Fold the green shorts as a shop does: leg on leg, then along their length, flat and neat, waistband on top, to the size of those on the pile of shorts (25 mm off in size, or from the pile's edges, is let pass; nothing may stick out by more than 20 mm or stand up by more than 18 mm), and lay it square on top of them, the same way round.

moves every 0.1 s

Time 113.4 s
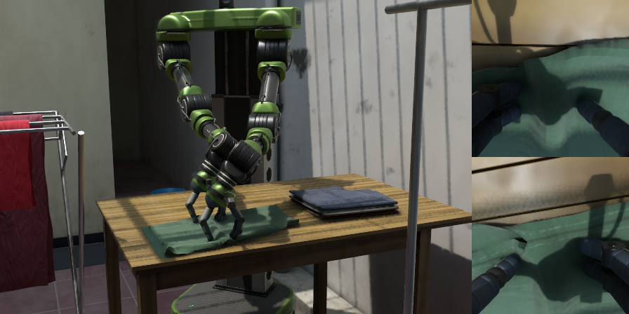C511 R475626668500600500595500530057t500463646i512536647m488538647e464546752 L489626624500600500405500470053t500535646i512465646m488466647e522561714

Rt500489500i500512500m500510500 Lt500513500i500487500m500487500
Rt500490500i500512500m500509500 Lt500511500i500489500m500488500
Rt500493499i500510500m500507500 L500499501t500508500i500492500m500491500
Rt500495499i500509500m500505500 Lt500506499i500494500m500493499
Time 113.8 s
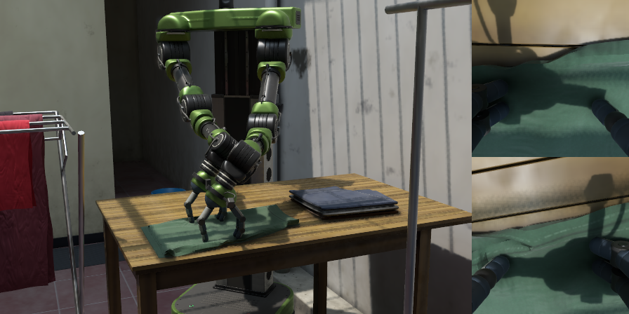C511 R475626668500600500595500530077t500452646i512544646m488547647e463546752 L488626624500600500405500470079t500549646i512452646m488453647e522561714

Ri500509500
Rt500498500 Lt500501500i500499500m500499500
Lt500494500i500505500m500505500
R500499503t500500501 Lt500489500i500509500m500509500
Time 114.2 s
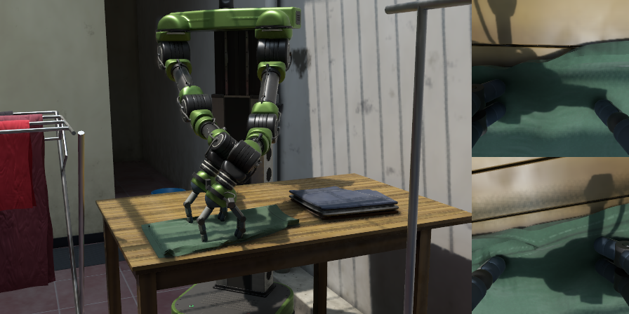C511 R475626668500600500595500530083t500449645i512548646m488550647e463546752 L488626624500600500405500470080t500549645i512452646m488452646e522560714

Rt500504500i500499500m500499500 L499498502t500486500i500512500m500512500
Rt500508500i500495500m500495500 Li500510500m500510500
R499499503t500511500i500492500m500492500 Lt500493500i500508500m500508500
Rt500510500i500492500m500492500 Lt500496500i500506500m500506500
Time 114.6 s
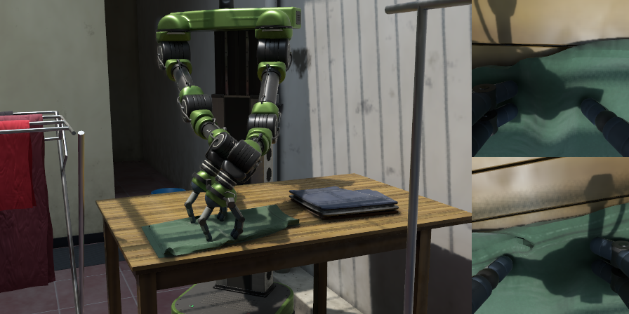C511 R475626668500600500595500530073t500455645i512544646m488546646e464546752 L488626624500600500405500470058t500538645i512462646m488462646e522561714

Ri500493500m500494500 L499498501t500497500
Ri500494500m500495500 Li500503500m500503500
Rt500502500m500496500 Li500503500
R499498502 L500498501m500502500
hold
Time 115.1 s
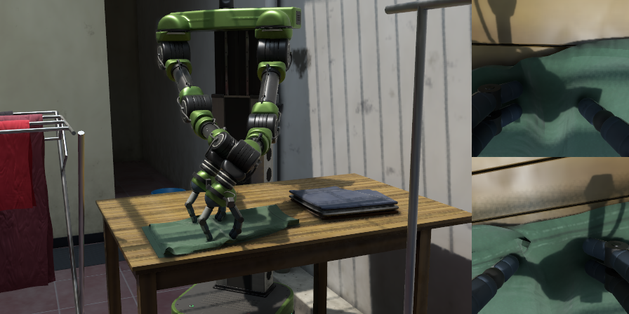C511 R475626668500600500595500530060t500461645i512538646m488539646e463546753 L488625624500600500405500470051t500535645i512467647m488467646e522560714

Ri500498500m500498500
L499498502
L499498502
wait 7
R497499504
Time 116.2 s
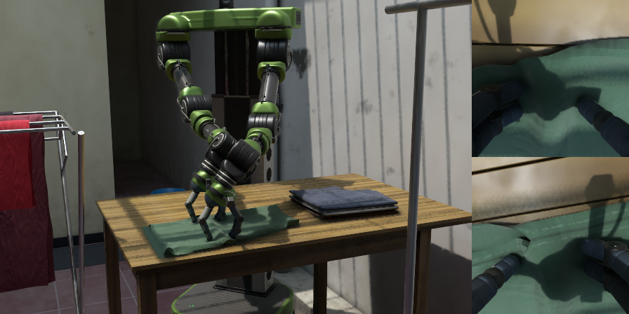C511 R475625668500600500595500530059t500462645i512537646m488538647e463547753 L488625624500600500405500470050t500535645i512467647m488467646e522561714

hold
R497499504
hold
hold
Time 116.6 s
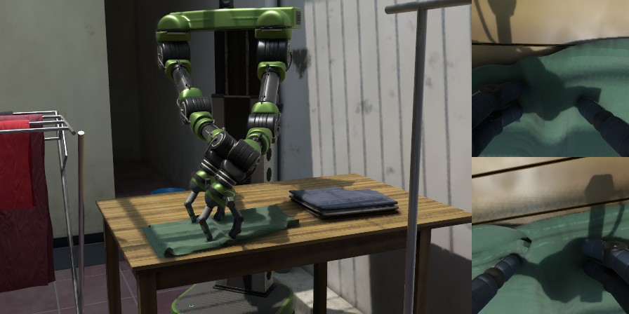C511 R474625669500600500595500530058t500462645i512537646m488538647e463548754 L488625624500600500405500470050t500535645i512467647m488467646e522561714

hold
R498500502 L499499501t500501500i500499500
Rt500494501i500506501m500506501 L498500501t500508501i500492501m500492501
R497500502t500484501i500516501m500515501 L497500501t500520501i500479501m500479501
R497500502t500479500i500521500m500520500 L497499501t500526500i500473500m500473500
R497500502t500482499i500519499m500518499 L497499500t500520499i500478499m500479499
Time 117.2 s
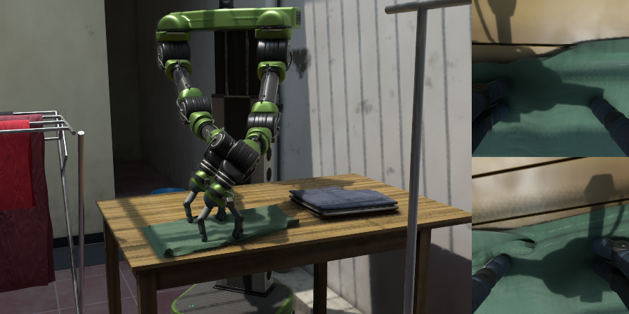C511 R474626669500600500595500530084t500449646i512548647m488550648e463548754 L487625624500600500405500470085t500552647i512450648m488450648e522560714

R497500502t500487498i500516498m500513498 Li500484498m500485498
R497500502t500487498i500517498m500509498 L498499500i500494499m500494499
R496500502t500487498i500516498m500503500 L497499501i500499500m500498500
Rt500489498i500512498m500498500 Li500502500m500501500
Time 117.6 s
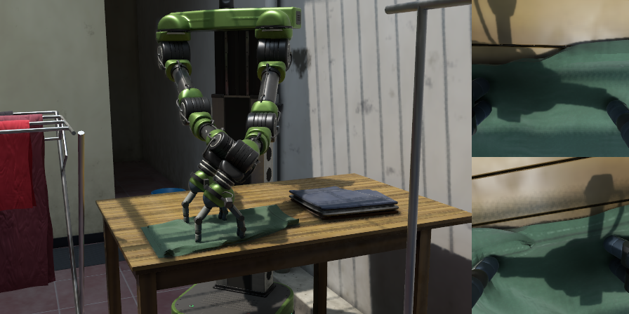C511 R473626669500600500595500530101t500442646i512557647m488563646e462549754 L487625624500600500405500470109t500563645i512436647m488437646e522559713

R496499501i500512498 L497499501
Ri500513497 L497499501i500501500
R497500501t500489497i500514497 L497499501
hold
